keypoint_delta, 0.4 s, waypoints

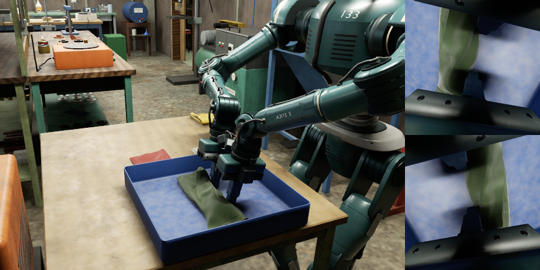R 41 496 889, -12 98 -15, -90 -17 -39, 0. L 79 496 799, -20 98 1, 91 19 37, 0. Base. Camera 518, 1 37 93, 100 -2 0

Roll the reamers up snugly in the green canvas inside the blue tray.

R500501500503501501495499498 L500500499 B500500500
